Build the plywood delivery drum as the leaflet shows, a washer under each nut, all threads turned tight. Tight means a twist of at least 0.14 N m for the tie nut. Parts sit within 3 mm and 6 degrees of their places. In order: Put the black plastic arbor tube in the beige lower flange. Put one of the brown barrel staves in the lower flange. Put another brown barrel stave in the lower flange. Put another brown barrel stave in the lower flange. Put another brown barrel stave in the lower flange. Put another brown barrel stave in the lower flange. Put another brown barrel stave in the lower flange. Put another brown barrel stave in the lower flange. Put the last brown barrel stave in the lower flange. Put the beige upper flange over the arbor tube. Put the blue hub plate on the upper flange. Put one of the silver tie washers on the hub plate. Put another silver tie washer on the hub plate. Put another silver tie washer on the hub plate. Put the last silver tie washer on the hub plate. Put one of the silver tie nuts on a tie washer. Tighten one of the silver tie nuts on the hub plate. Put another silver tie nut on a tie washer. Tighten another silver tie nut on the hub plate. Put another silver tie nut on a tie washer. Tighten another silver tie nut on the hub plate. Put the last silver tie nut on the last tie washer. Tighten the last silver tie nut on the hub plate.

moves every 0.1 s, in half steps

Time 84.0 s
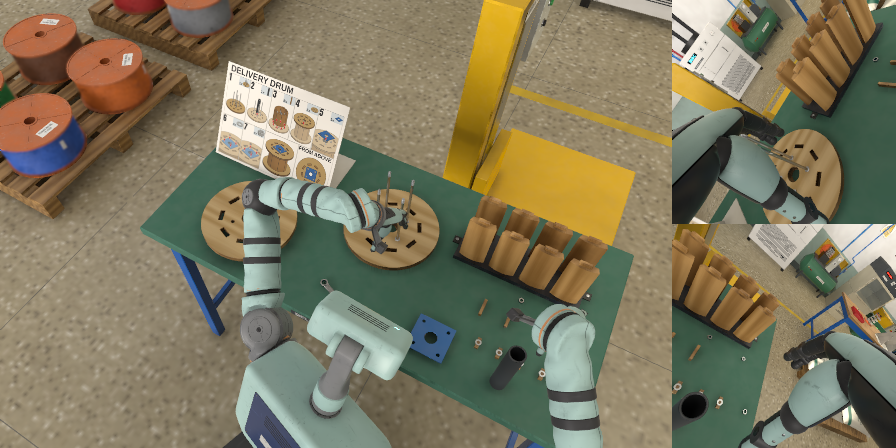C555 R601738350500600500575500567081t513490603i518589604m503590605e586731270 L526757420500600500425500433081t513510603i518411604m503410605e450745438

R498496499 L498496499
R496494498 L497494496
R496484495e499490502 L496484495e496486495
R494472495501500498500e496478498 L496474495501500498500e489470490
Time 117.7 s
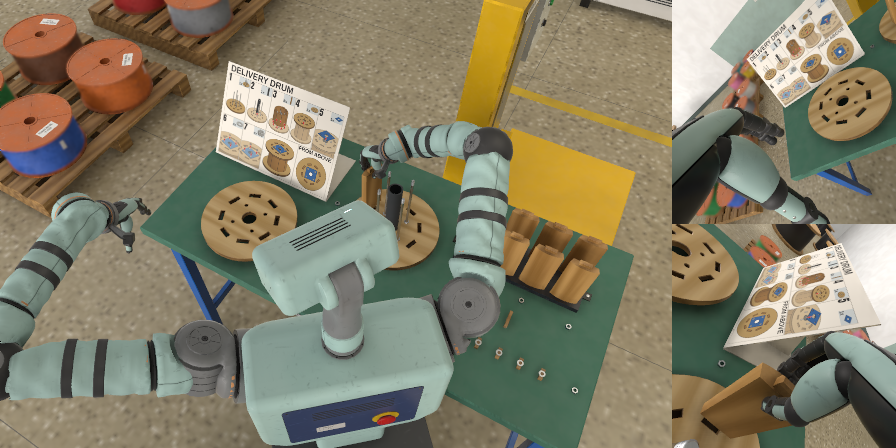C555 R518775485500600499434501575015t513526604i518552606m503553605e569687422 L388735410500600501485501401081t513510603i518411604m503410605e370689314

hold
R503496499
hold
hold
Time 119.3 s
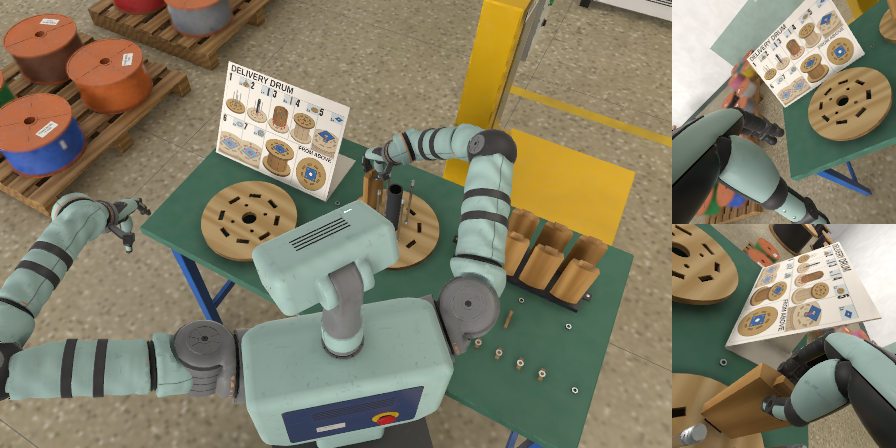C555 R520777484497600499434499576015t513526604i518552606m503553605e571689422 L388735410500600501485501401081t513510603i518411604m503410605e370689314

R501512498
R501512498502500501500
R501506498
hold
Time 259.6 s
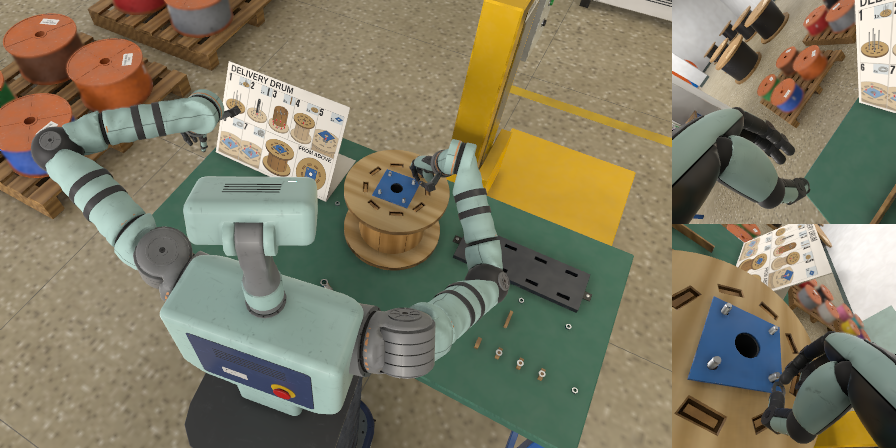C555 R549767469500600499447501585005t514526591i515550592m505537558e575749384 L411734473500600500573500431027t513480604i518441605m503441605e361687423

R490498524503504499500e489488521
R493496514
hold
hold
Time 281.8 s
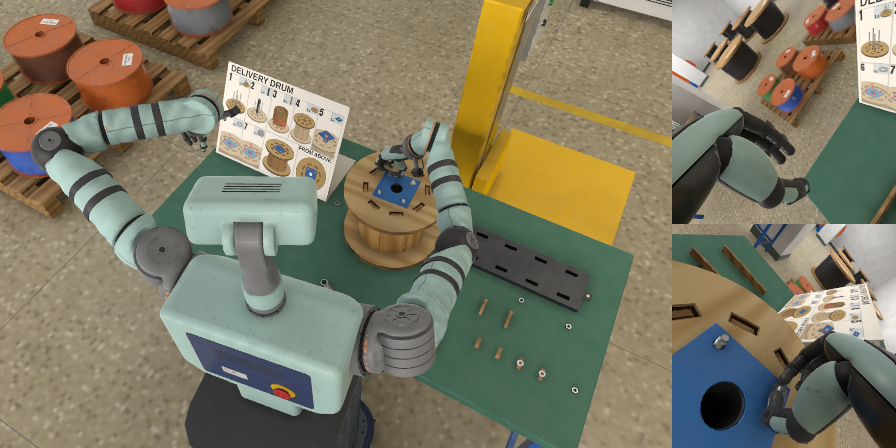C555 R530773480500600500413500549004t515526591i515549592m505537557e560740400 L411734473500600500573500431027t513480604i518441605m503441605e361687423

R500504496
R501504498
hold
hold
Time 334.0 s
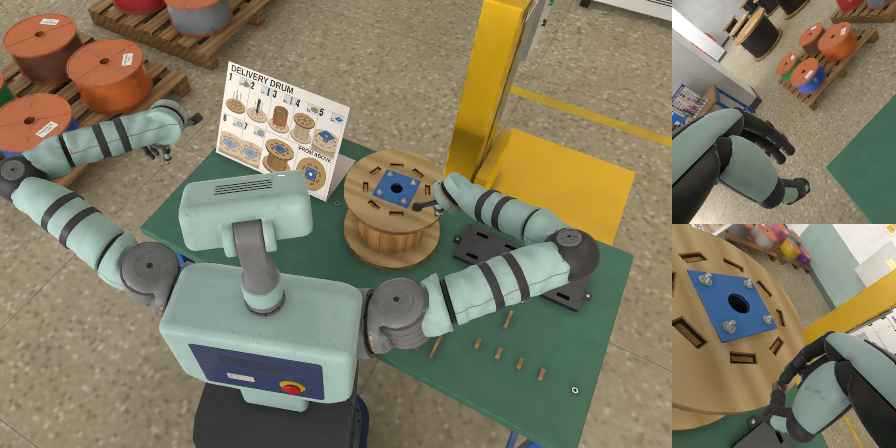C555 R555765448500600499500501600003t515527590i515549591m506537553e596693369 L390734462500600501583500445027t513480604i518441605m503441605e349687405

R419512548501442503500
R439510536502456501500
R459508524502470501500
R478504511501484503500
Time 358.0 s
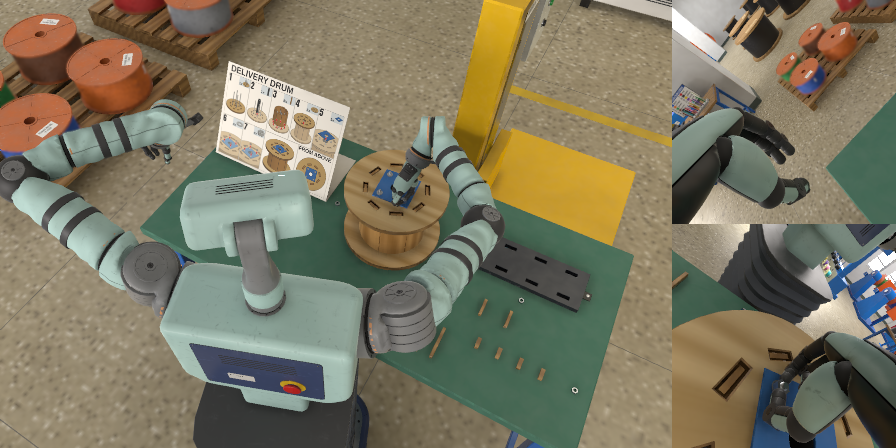C555 R538774458501600499425500433002t515528590i515548591m505537552e573729407 L390734462500600501583500445027t513480604i518441605m503441605e349687405

R500500500502614501500
R500500500502614501500e532590424
R500500500502616501500
R501500498502616501500
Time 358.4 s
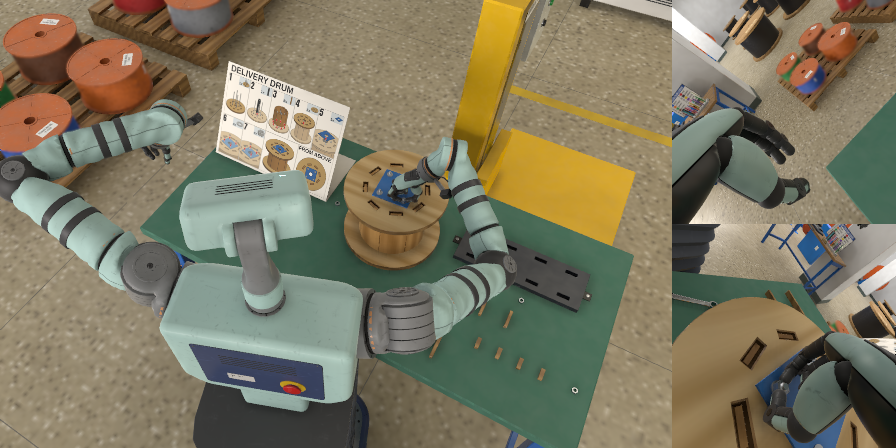C555 R538774458500600499403501526002t514528590i515548591m505537552e581748391 L390734462500600500583500445027t513480604i518441605m503441605e349687405

R501500498501614498500e501570437
R501500498501614498500i501492496
R503498499503592499500t502505498i501496498
R500498500504546500500t501500500i500499500
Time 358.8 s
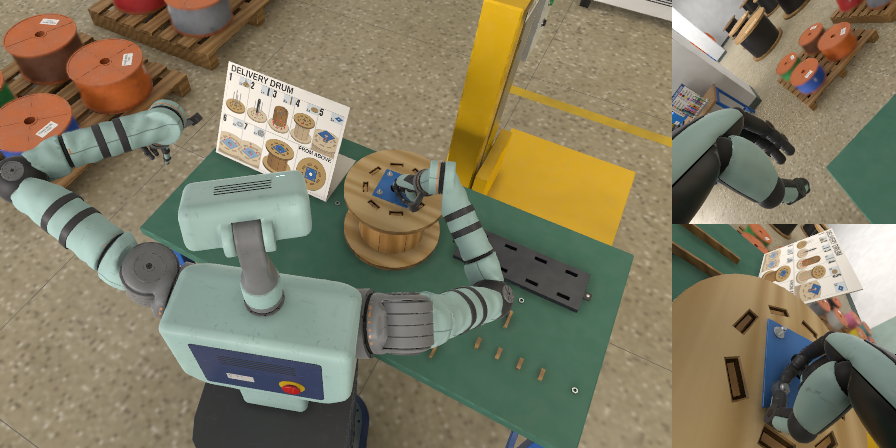C555 R539774458500600499446501584003t513528590i516548591m505537552e580759380 L390734462500600500583500445027t513480604i518441605m503441605e349687405

Rt501499500i500501500
Rt500499500i499502500
Rt500498500i499503500
Rt500497500i499504500
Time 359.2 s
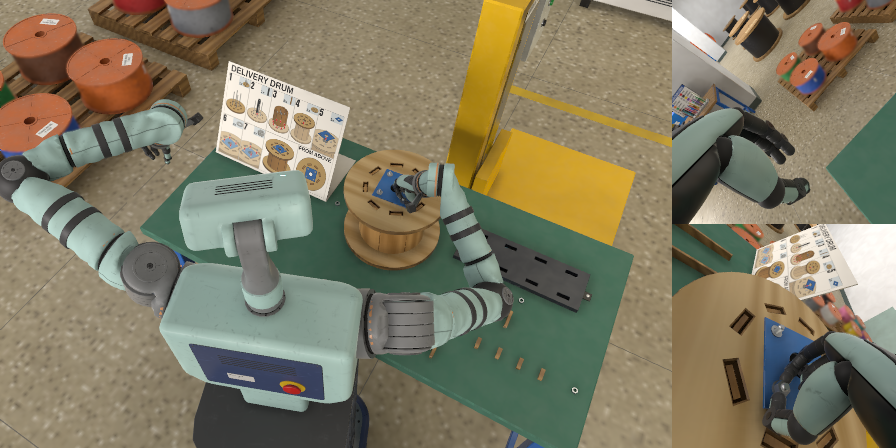C555 R539774458499600499447500585005t513525590i516548590m505537552e580760379 L390734462500600500583500445027t513480604i518441605m503441605e349687405

Rt500497500i499506501
Ri499506501
R500496500501482498500i498507502
R499496502501438498500i498507502
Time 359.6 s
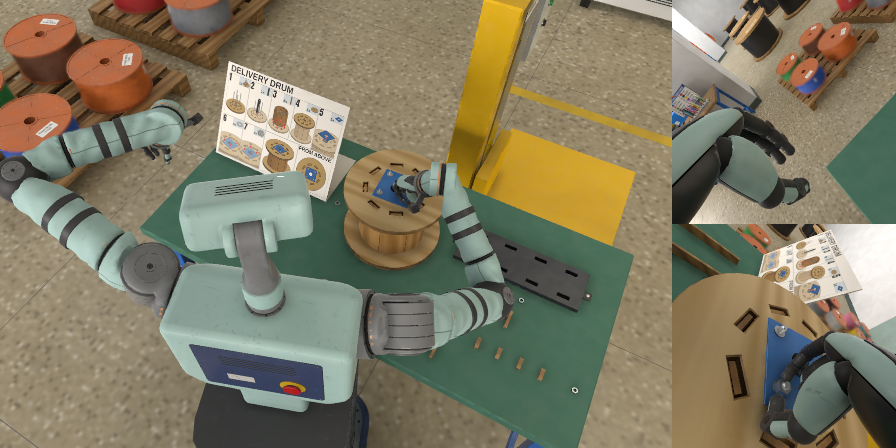C555 R539774458500600499437501578008t513523590i515550590m505537552e580760380 L390734462500600501583500445027t513480604i518441605m503441605e349687405

R496496503501402498500i498507502
R496496503500390500500t500501500e500444552
R496498500500390500500i499505502m500500501
R495498497502390501500t501500500i499503501m500499506
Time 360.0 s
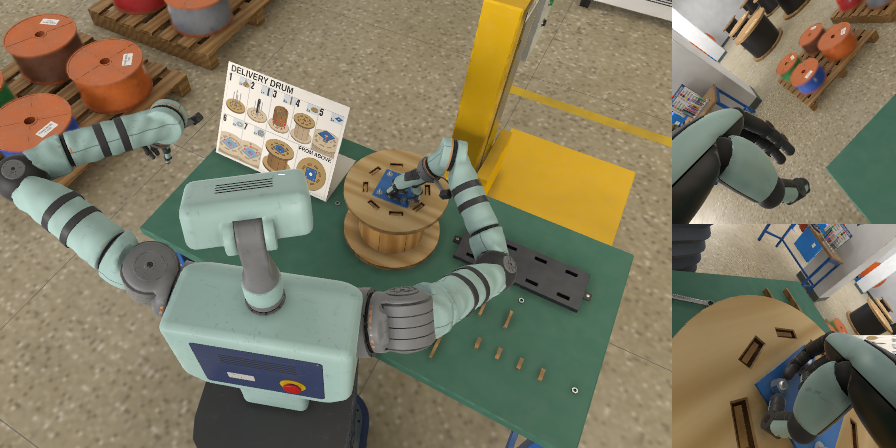C555 R538774459500600499401500517010t513524590i515555591m505537552e581748390 L390734462500600500583500445027t513480604i518441605m503441605e349687405

R498496495502390501500t501503499i500498500m500499509
R500498496500390500500t501506498i501494498m500500505
R500498496500390500500t502510497i502490497m500501499
R500496496502390501500t501507498i501493498m500500497
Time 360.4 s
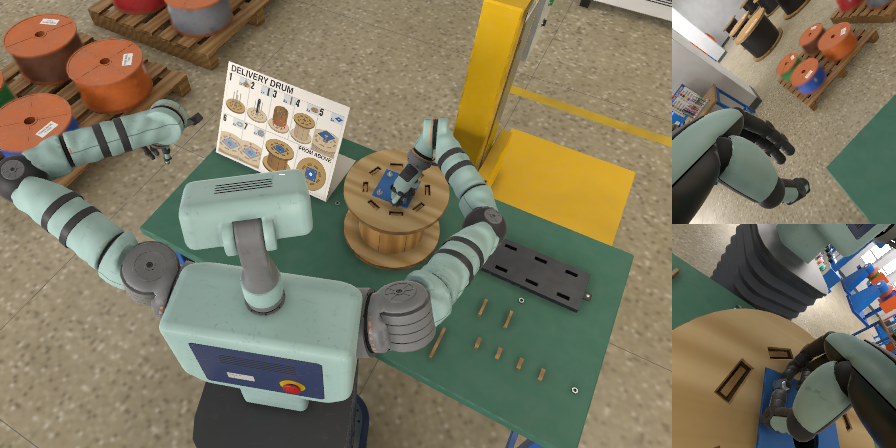C555 R538774458500600499422499437005t515527589i515551589m505537559e574730406 L390734462500600500583500445027t513480604i518441605m503441605e349687405

R499494497500392500500t501504499i501496499
R499496497501392498500t500499501i500500501m500500498
R500496496501390498500t499497501i499502501
R502496496501388498500m500500501e457450523
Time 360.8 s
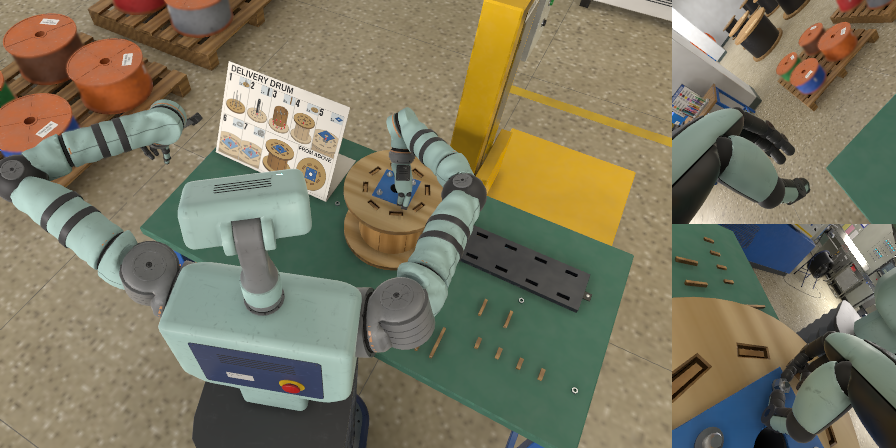C555 R538774458500600500504500400006t515526590i515553591m505537556e562715416 L390734462500600500583500445027t513480604i518441605m503441605e349687405

R502496496500388500500m500500503
R502498496500390500500t500498500i500502500m500500505
R502498496500390500500m500500505
R502498496500390500500m500500504
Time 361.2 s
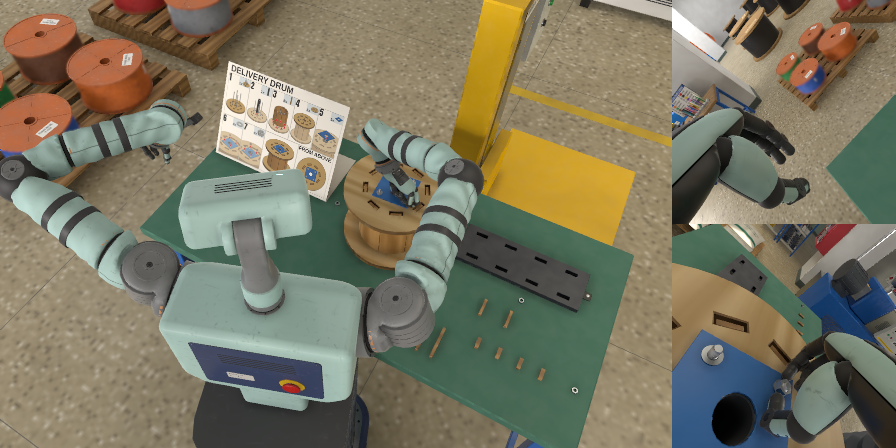C555 R538774458500600499571500429009t514524590i515554591m505537560e559705417 L390734462500600500583500445027t513480604i518441605m503441605e349687405

R505498496500390500500e524472483
R504498497500392500500
R503498499502392501500
R503498499501392503500
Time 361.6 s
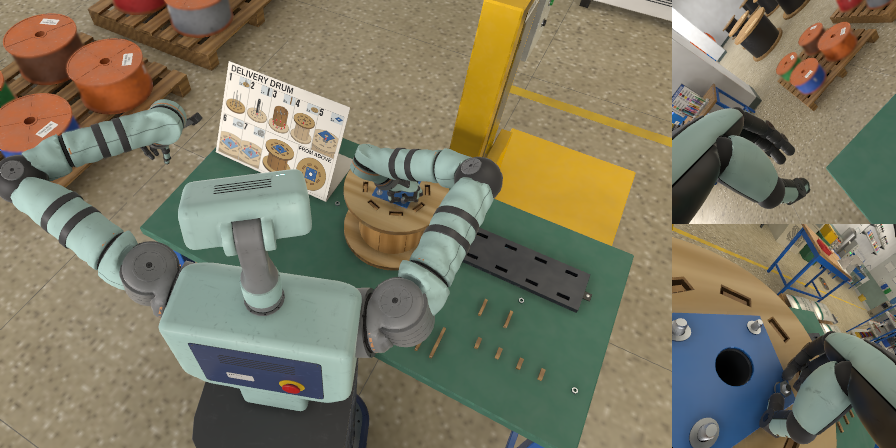C555 R539774458500600499598500517010t514524590i515555591m505537562e565698412 L390734462500600500583500445027t513480604i518441605m503441605e349687405

R501496498499392502500
R501498498499392502500
R503498499501392503500
R503498499501392503500
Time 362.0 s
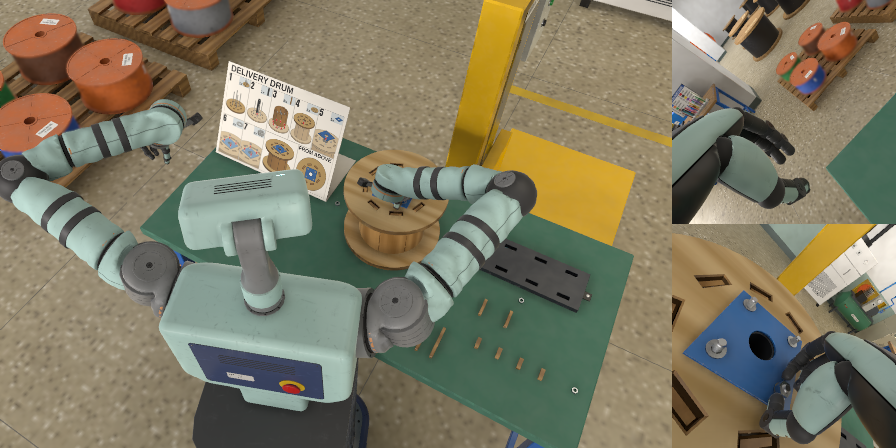C555 R539774458501600499552501585010t514524590i515555591m505537562e578695401 L390734462500600500583500445027t513480604i518441605m503441605e349687405

R503498499501410503500t500504500i500496500
R503498499501454503500t500505500
Ri500496500
Rt500499500
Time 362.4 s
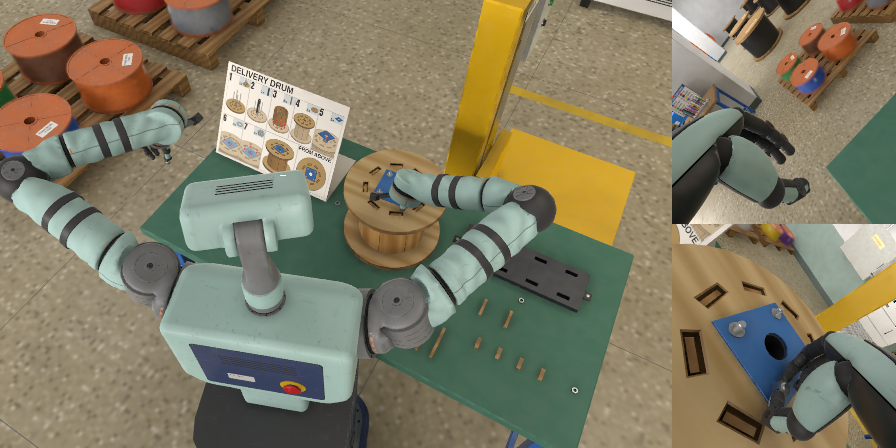C555 R539774458500600499523501597005t514527591i515551591m505537562e585696393 L390734462500600500583500445027t513480604i518441605m503441605e349687405

R500498500500522500500t500502498i500497498m500500499
R503498499500562500500t501511494i502490494m500500497
R501498498500592500500t503519489i504484489
R499496497500606500500t503521487i504483488m500500497
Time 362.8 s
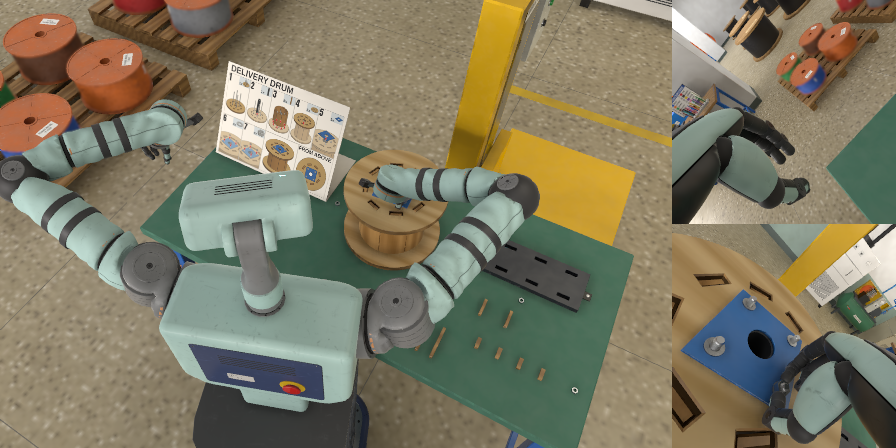C555 R539774458499600499568501574002t514528589i516548590m505537560e579696400 L390734462500600501583500445027t513480604i518441605m503441605e349687405

R499498497501610498500t504523486i504481488m500500497
R500496500499610497500
R501496498499610497500m500500497
R502498496499612497500e448528541
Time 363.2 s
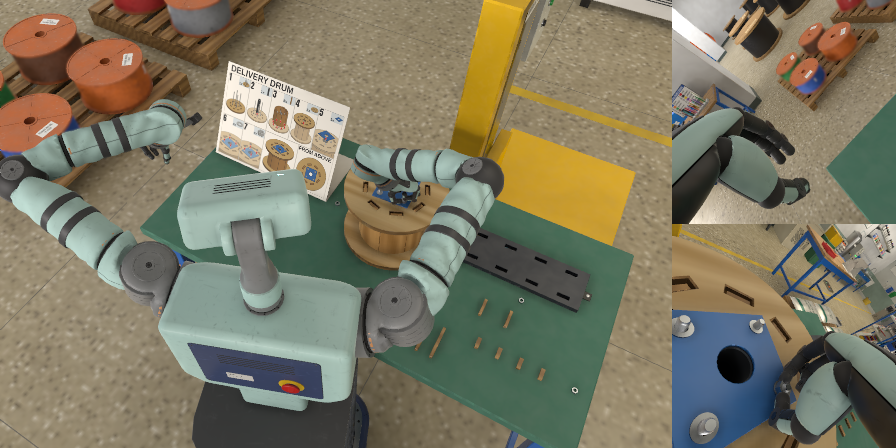C555 R539774458500600499600500499001t510529590i516547590m505537556e566698412 L390735463500600500583500445027t513480604i518441605m503441605e349687405

R500498496501612498500t509519488i503485490m500500498
R499498497501612498500t508517489i502487491m500500498
R499498497500610500500t509516491i502488493m500500498
R497498496500610500500t509514492i502490494m500501498
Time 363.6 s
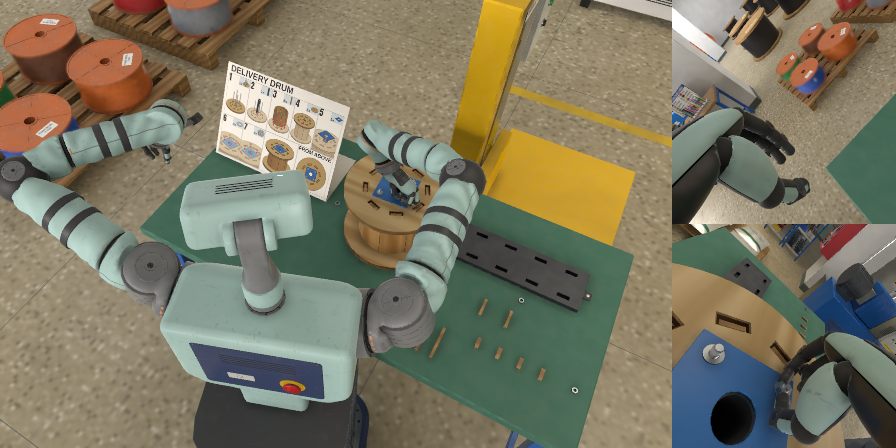C555 R539774458500600500573500432001t510529590i516547590m505537554e559704417 L390734462500600500583500445027t513480604i518441605m503441605e349688405

R497498496498610499500t509518488i502486491
R496498498498610499500t508521485i504483488e509554496
R495498497500610500500t506523484i505481487
R495498497500610500500t505522485
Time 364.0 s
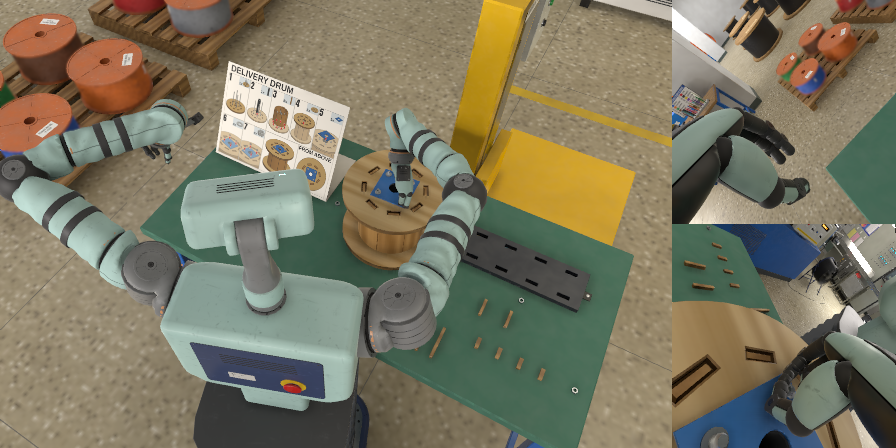C555 R539774458500600499488499401000t518537587i516544589m505538553e562715416 L390734462500600501583500445027t513480604i518441605m503441605e349687404

R496496498500608500500t501518488i504482487
R497496501500608500500i504482487
R498496504501610498500t500517487i504482486
R498498504503610499500t500518486i504481485
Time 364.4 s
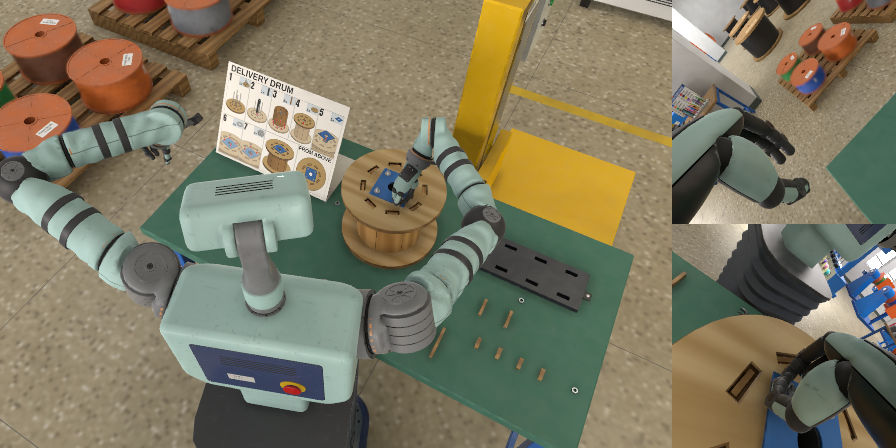C555 R538774457501600499418500442000t519537589i516542591m505538553e573729407 L390734462500600501583500445027t513480604i518441605m503441605e349687405

R498498504502610501500t500519485e542586432
R500500504500610500500t499515490i503486489
R502500505500592500500t498510494i502490493m500500501
R500500504502548501500t498512493i502489492m500500502
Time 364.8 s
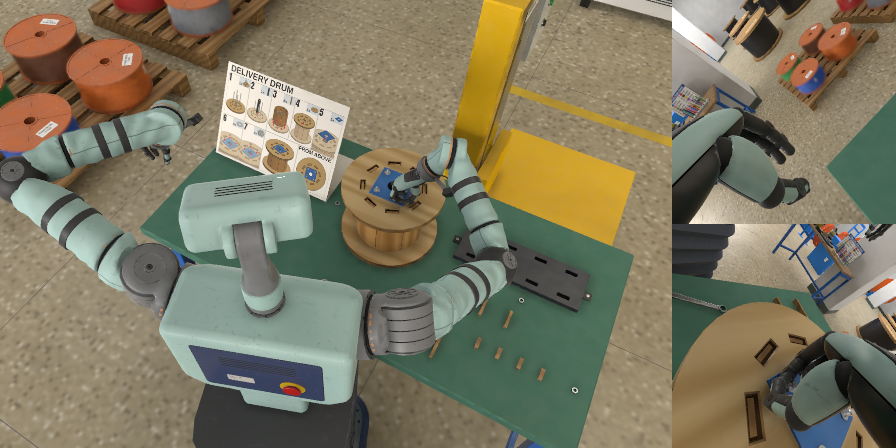C555 R538774457500600499401500510000t519537590i516542591m505538553e581746392 L390734462500600501583500445027t513480604i518441605m503441605e349687405

R500500504502514501500t500521483i505480482
Rt498515490i503486489m500500501
Rt498512491i502489491m500500499
R500498500500500500500t498508494i502492494m500500498
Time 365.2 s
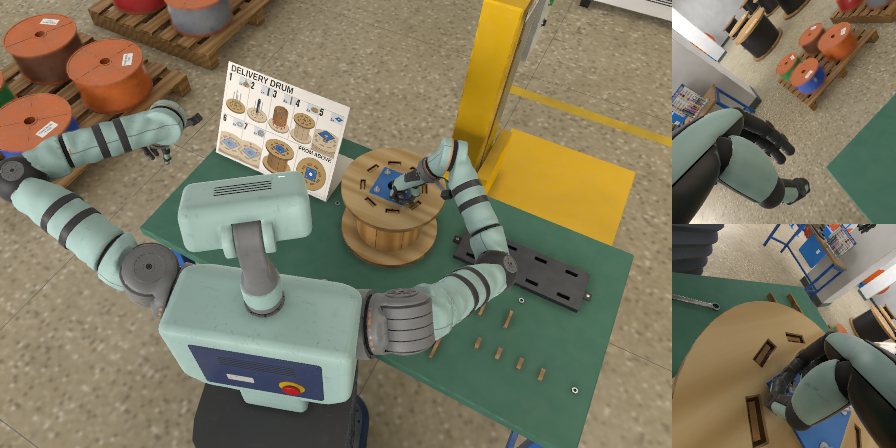C555 R538774457500600499401500513000t519537590i516542591m505538554e581747391 L390734462500600501583500445027t513480604i518441605m503441605e349687405

Rt497506495i501494495
Rt497503496i501497496m500500498
Rt496499499i500500499m500500498
R500498500t495498499i499502500m500501499
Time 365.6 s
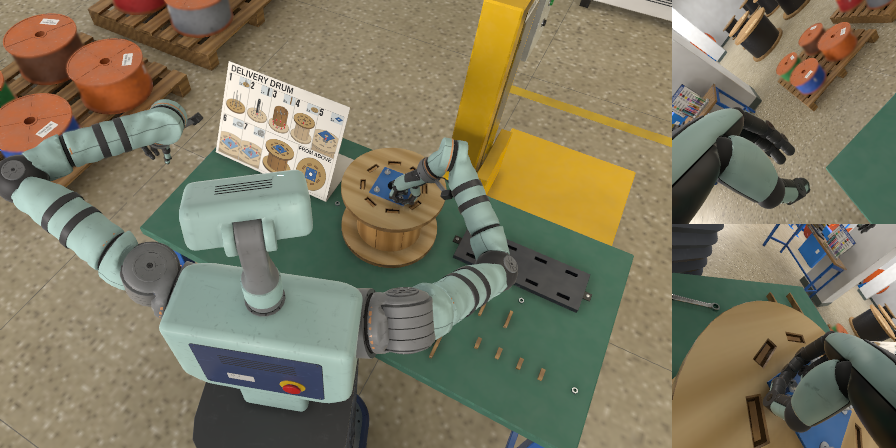C555 R538774457500600499401500513000t520537589i517542590m505538552e581747390 L390734462500600500583500445027t513480604i518441605m503441605e349687405

R500496500t496497499m500500502
R501492498i500501500m500499504
R501486498t499498500i500502500
R499482497t499494501i499506501
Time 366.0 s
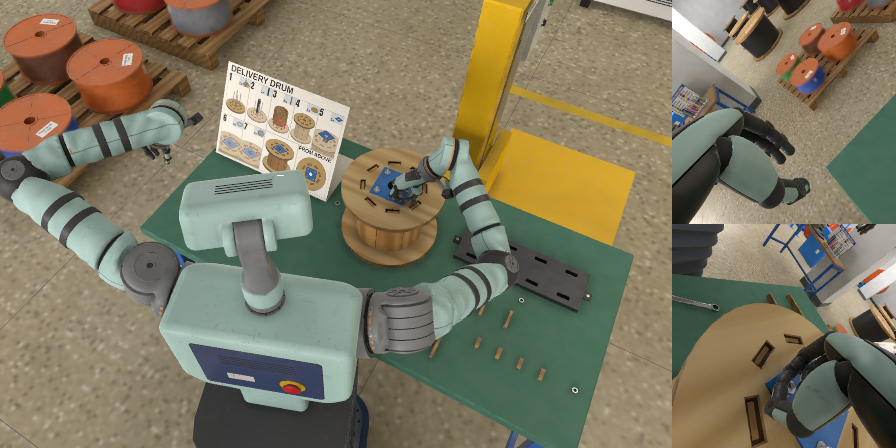C555 R538772457500600499401500513000t516533589i516545591m505537555e582747390 L390734462500600500583500445027t513480604i518441605m503441605e349687405

R494482504500514500500t499490502i498511501m500499506
R487488516503546499500t499489501i498511500m500499506
R485496517503568499500t499493501i499507500m500500505
R492502507503574499500m500501503
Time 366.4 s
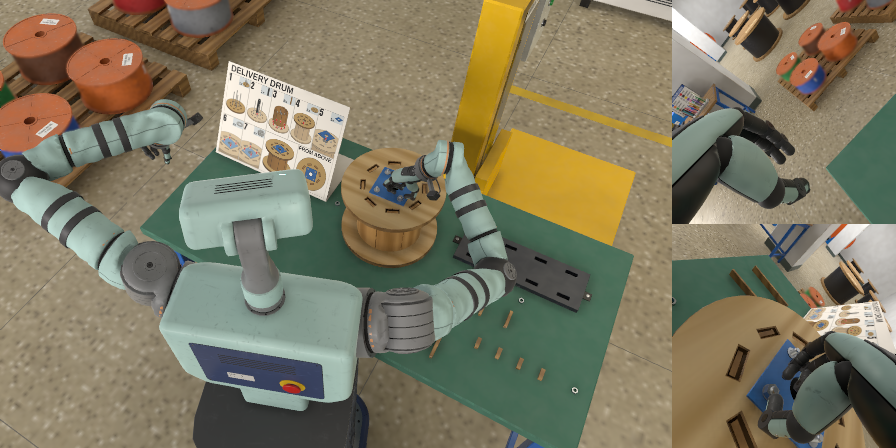C555 R536771460500600500409500542011t515523590i514556592m505536561e581751388 L390734462500600500583500445027t513480604i518441605m503441605e349687405

R500508500502560501500t499500500i500499500
R502514496502530501500t500506498i501493497m500500499
R501512498500510500500t500503500i500496500m500500501
Rt500503500i500496500
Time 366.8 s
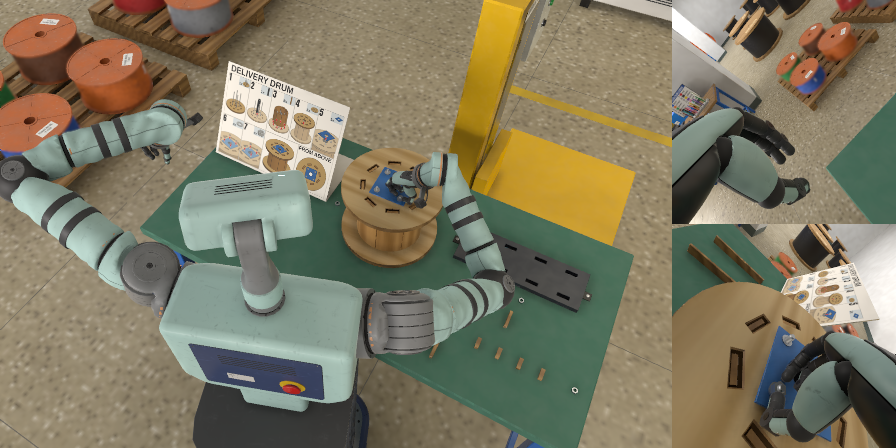C555 R536773460500600500425500566007t515525589i515552590m505536561e580756384 L390734462500600500583500445027t513480604i518441605m503441605e349687405

R500500500500502500500t500497501i500497501m500500501
hold
R499498497i501496500
R499498497500502500500i501496500e495508502
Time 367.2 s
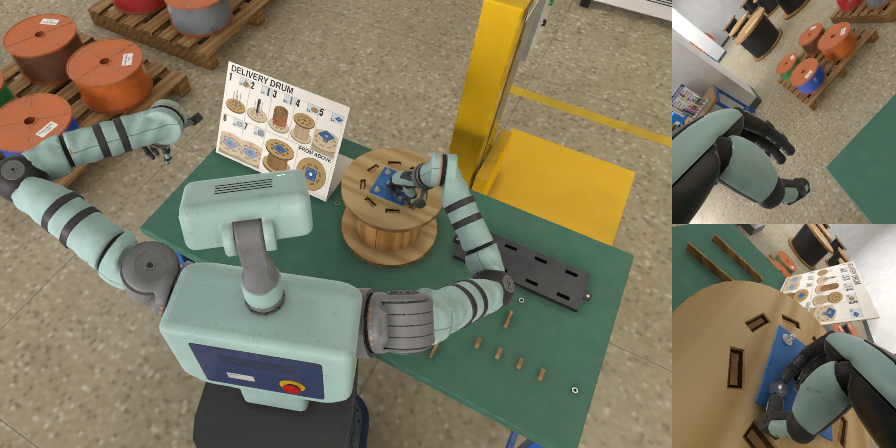C555 R536774461500600500426500567008t514522590i516549592m506536562e580756384 L390734462500600500583500445027t513480604i518441605m503441605e349687405

R499496497500506500500i500496500
R499496497500510500500i500496500
R502496496500514500500t500503499i500497498
R502498496500518500500t501513495i502490493m500500498
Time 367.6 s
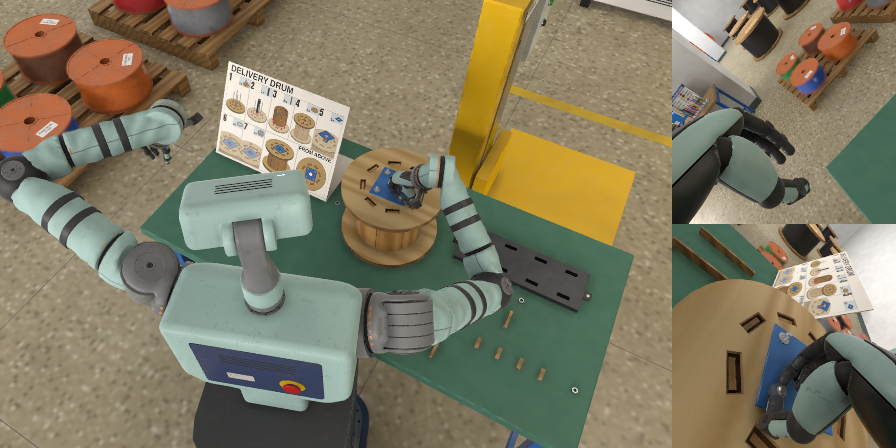C555 R536774461500600500432500574005t514523590i516546592m506536562e580758383 L390734462500600500583500445027t513480604i518441605m503441605e349688405

R502498496500520500500t502520490i504483486m500500497
R502496496500520500500t503521488i505481484
R499498497500518500500t503522488i504479483m500500497
R499498497502518501500t503522487m500500497
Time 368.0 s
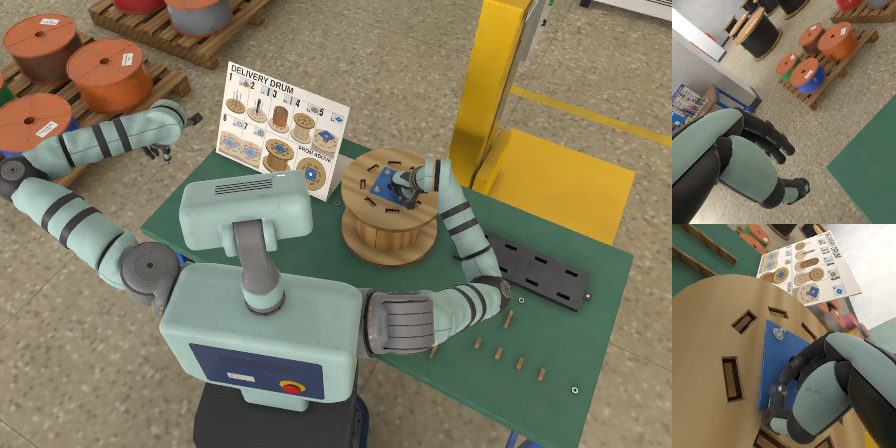C555 R536773460500600500444500583003t514526591i516546592m506537559e579759382 L390734462500600501583500445027t513480604i518441605m503441605e349687405

R499498497500520500500
R501498498500520500500m500500497
R499498497501516498500
hold
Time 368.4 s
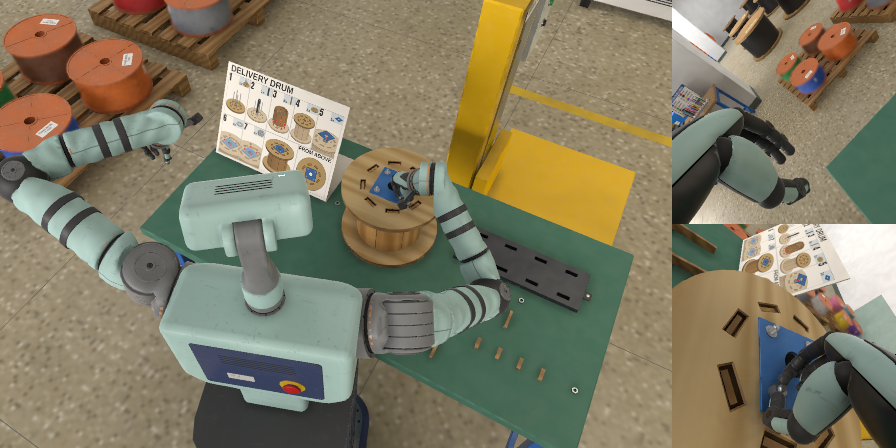C555 R537773460501600500455500590003t514526591i516547593m506537555e579760381 L390734462500600500583500445027t513480604i518441605m503441605e349688405

R499498497500502500500m500500498
hold
hold
R501500498500498500500t502513493i503486491
R502500496500490500500t500501499i500498499m500500501
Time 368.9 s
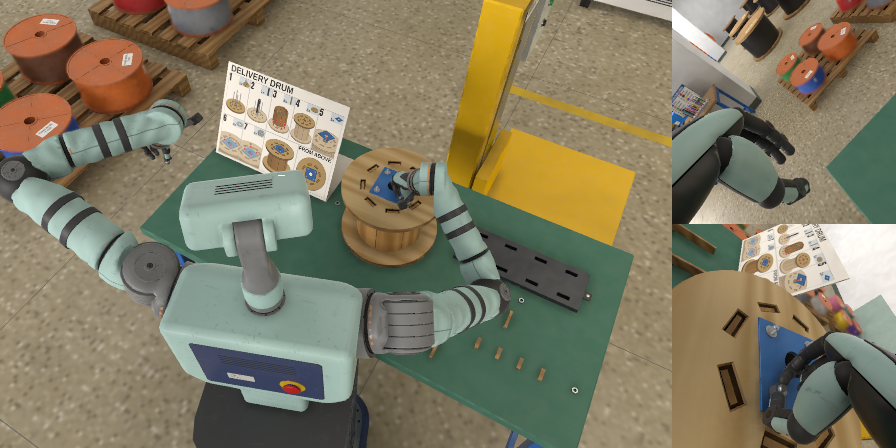C555 R537773460500600501455499589003t514526591i516547593m506537554e579760381 L390734462500600500583500445027t513480604i518441605m503441605e349688405

R501500498498456499500t500499500i500501500
R501500498498420499500t500498500i500501500
R501500498500402500500t500497500i500502500
R498500499500396500500t500497500i500502500
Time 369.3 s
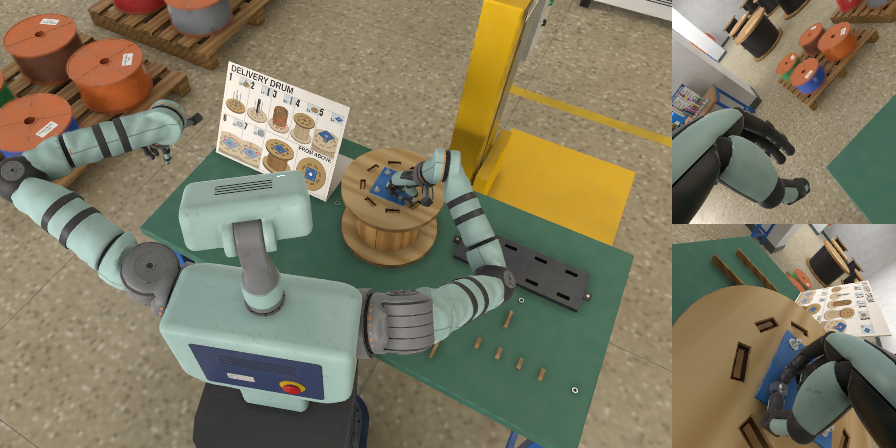C555 R536774460501600500417500555006t514524591i515549592m506537555e581754386 L390734462500600501583500445027t513480604i518441605m503441605e349688405

R499498497500396500500t499495500i499507500m500500503e490440558
R499498497500404500500t500498500i499508500m500500505
R499498497500444500500t500501500i499507500m500500505
Rt501503500i500498500m500500505
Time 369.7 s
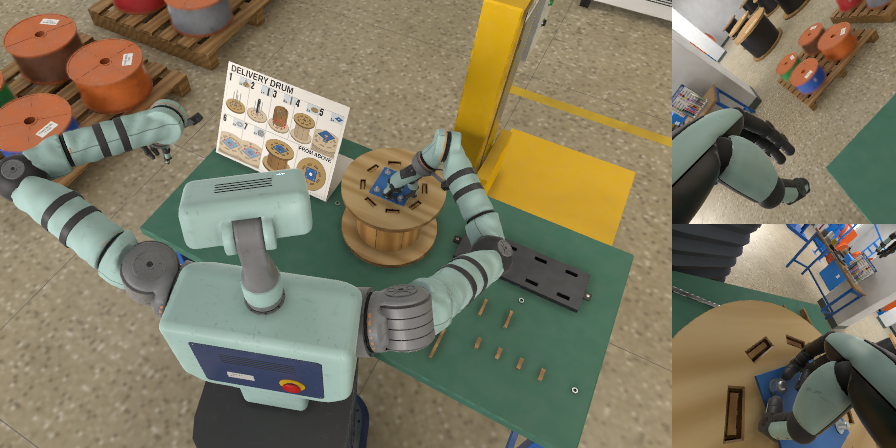C555 R536774460500600500400500493012t514522591i515555591m506536560e579743396 L390735463500600500583500445027t513480604i518441605m503441605e349687405

R502496496500502500500t501505500
R502498496500506500500t501505500
R501498498i500495500
Rt500503500i501495500
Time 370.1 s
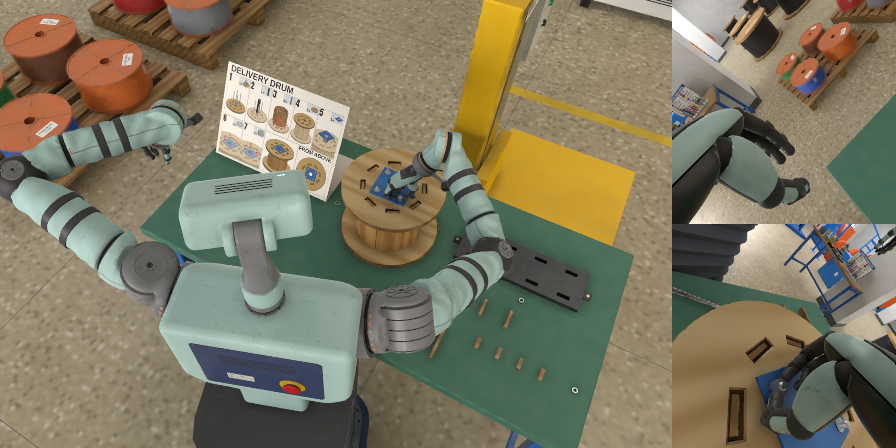C555 R536774460500600500400500496005t515526591i515551591m506536562e579743396 L390734462500600501583500445027t513480604i518441605m503441605e349687405

R501498498500502500500t500497499
R501498498500504500500t500506496i501493496m500500499
R501498498500508500500t502515491i503486490m500500497
R501498498502514501500t503522487i505481485
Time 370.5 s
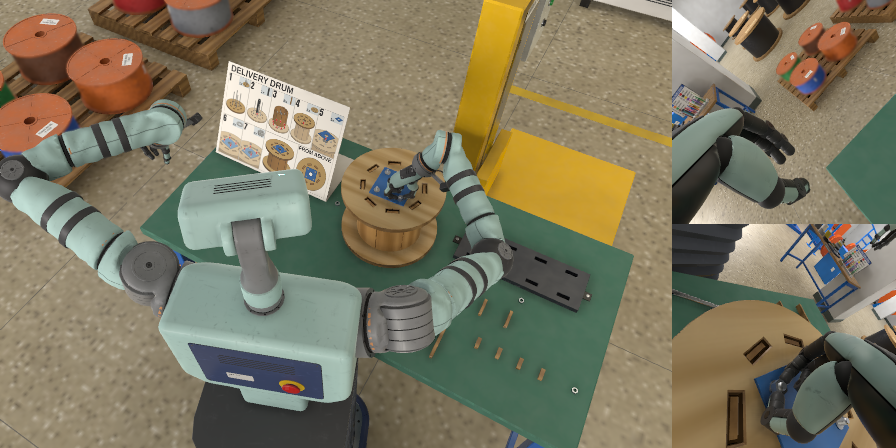C555 R536774460500600500400500501005t515526590i515549592m506536560e579744395 L390734462500600500583500445027t513480604i518441605m503441605e349687405

R504498497502518501500m500500497
R504498497500520500500t503523486i505479485m500500497
R501498498500520500500t503521487i505481486
R501498498500520500500t503523486i505479484m500500497
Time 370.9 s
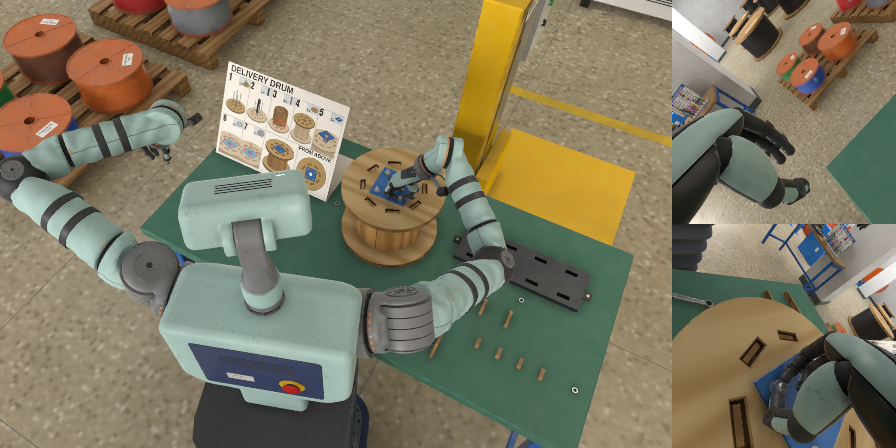C555 R536774460500600500401500516004t514526591i515549592m506536557e580746392 L390734462500600500583500445027t513480604i518441605m503441605e349687405

R501498498500520500500t504523485
R501498498500520500500t504521486i505480485m500500497
R501498498500520500500t505523485i505479484
R500498496502520501500t504524484i505478483m500501498
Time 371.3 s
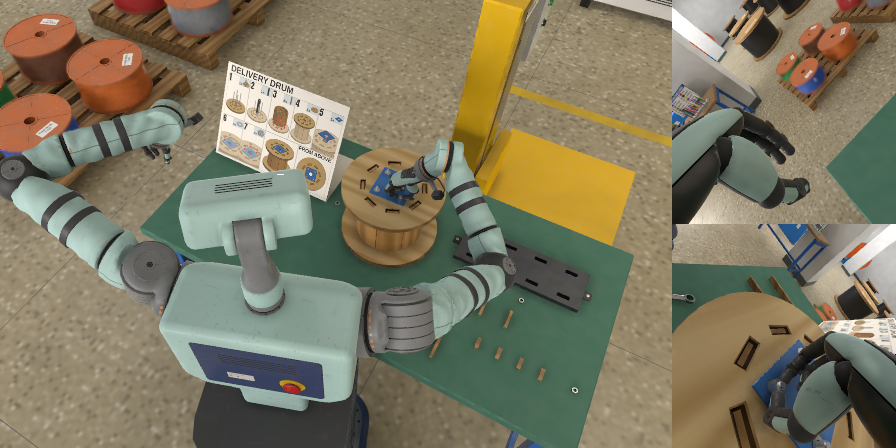C555 R536774461501600500405500531003t513527591i515548592m506537554e581749390 L390734462500600500583500445027t513480604i518441605m503441605e349687405

R500498496502520501500t504522486i505479485
R500498496500520500500t505524484i505478483
R500500496500520500500
R500500496500520500500e496518491
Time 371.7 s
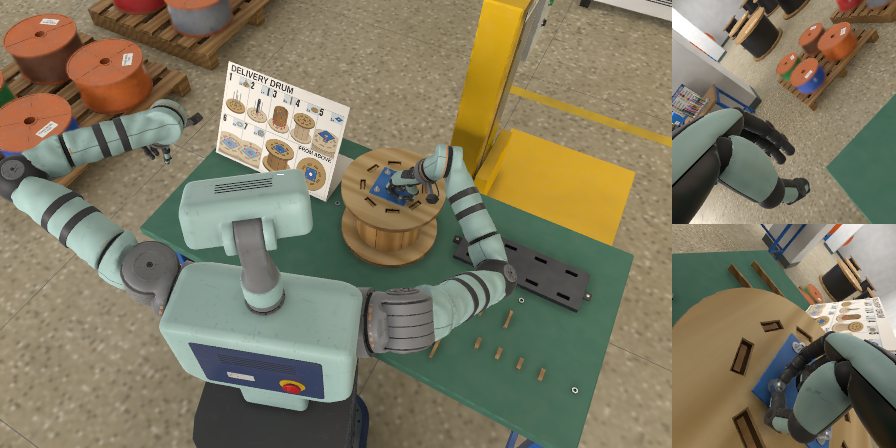C555 R537773461501600500411500546003t513527591i515548592m506537553e581751387 L390734462500600500583500445027t513480604i518441605m503441605e349687405

R500500496500520500500
R500500496500518500500
R500500496499510502500
hold
